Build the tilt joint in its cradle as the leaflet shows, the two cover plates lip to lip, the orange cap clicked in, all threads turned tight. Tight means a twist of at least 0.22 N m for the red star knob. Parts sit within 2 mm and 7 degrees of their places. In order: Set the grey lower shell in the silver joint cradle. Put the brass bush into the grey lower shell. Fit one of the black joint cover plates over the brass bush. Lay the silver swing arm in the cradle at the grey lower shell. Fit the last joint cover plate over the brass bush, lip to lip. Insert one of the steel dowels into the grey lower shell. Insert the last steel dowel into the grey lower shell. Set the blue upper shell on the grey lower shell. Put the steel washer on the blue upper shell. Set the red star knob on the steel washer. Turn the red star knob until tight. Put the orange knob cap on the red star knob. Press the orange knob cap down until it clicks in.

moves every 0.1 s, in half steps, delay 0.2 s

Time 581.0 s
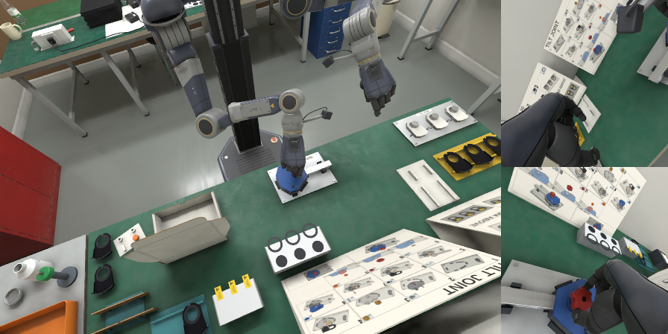C558 R517675350500600500489500401016t516526624i515568625m507545562r490543556l478542551e447651390 L579643386534594505485500599031t515485624i515421625m506456574r490460566l479461560e597597478

R496498500500564500500t501514496i502489497e571480546
R496498501500544500500t501509498i501494499e563490559 L496498501
R494500502498538501500t501510498e556484552
R494500502498536501500e550476537
R496500500500538500500t501512497i501491498e548466525
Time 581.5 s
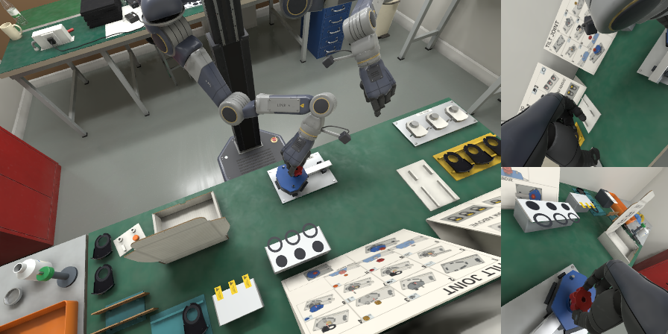C558 R517675350500600501425500434017t515524624i516568625m507545562r490543556l478542551e468644399 L579643386534594505485500599031t515485624i515421625m506456574r490460566l479461560e597597478

R496500500500554500500t501515497i501488497e554442514
R496500500500566500500t501517496i501487496e555420498
R497500503500546500500t502519495i501485496
Rt503521494i502483495
R494498502500504500500
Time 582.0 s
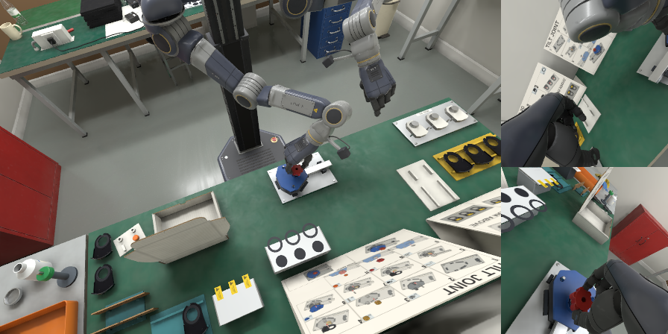C558 R517675350499600501403500474017t515524624i516568625m507545562r490543556l478542551e482631404 L579643386534594505485500599031t515485624i515421625m506456574r490460566l479461560e597597478

hold
hold
R494498502499496498500t501516496i501486496
R494498500499490498500t500506499i500495499
R496498500500482500500t500499500i500501500
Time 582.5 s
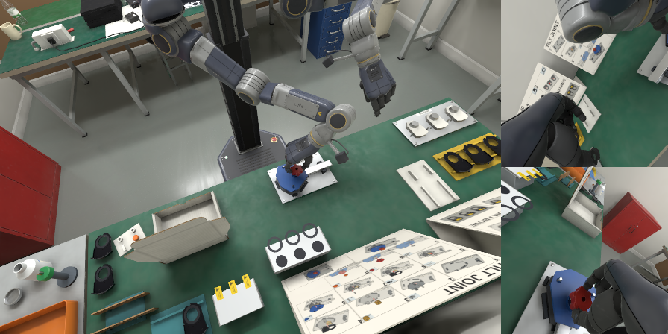C558 R517675350499600500402499482016t516525624i516568625m507545562r490543556l478542551e484628404 L579643386534594505485500599031t515485624i515421625m506456574r490460566l479461560e597597478

R496498501500472500500t500498500i501502500
R496498501499452498500t499497500i501503500
R496498500499432498500t499496500i500504500
R496500501500414500500t498493500i499507500m500499505r500499502l500499501
R498500501500402500500t498494500i499507500m500499506r500498506l501498505
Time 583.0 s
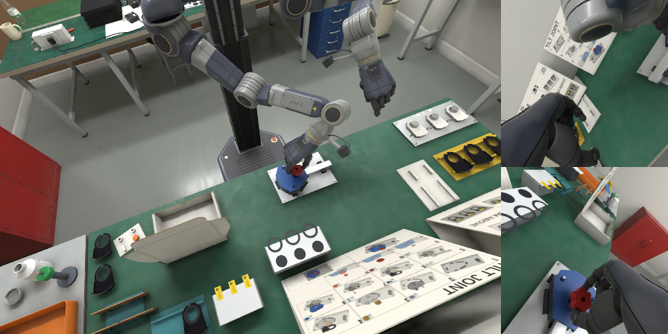C558 R517675350500600500406500465020t517523624i516570625m507545562r490543556l478542551e480637408 L579643386534594505485500599031t515485624i515421625m506456574r490460566l479461560e597597478

R498498501500398500500t498495499i500503500m500500506r500499504l500499504
R496498501500396500500t499499500m500500506r500499503l501498504
R496498501500396500500t500501500i500499500m499499505r501498504l501498503
R498498501500396500500m499499504l501499503
R498498501500396500500m500500502r500500502
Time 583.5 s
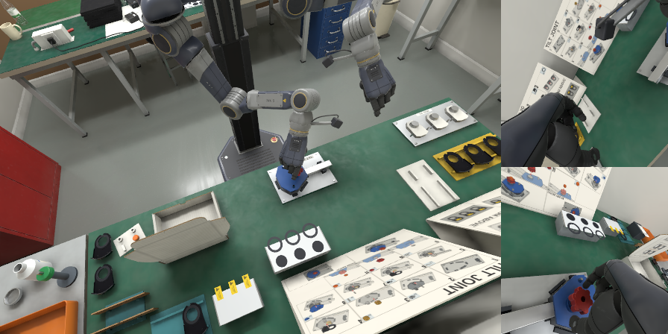C558 R517675350500600500466500406032t515514624i515578625m507544569r490541561l478540555e462656414 L579643386534594505485500599031t515485624i515421625m506456574r490460566l479461560e597597478

R498500501500396500500r500500502
R498500501499396498500r500501501l500500501
R496498501501396497500r500501501e487498477
R496498500502396499500
R497498499500396500500
